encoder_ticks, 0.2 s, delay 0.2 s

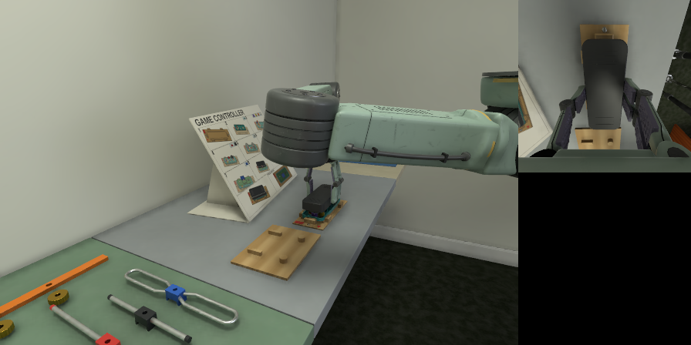R joints -46 97 82 126 80 92 9, 591 -115 57, 0 1 -100, -100 0 0, 57. Torso joints 618. Base. Camera 326 607 342, 52 -81 -28, -85 -53 -4
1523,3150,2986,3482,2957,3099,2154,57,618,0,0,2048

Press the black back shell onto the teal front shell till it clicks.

1522,3136,3014,3490,2989,3080,2151,48,618,0,0,2048
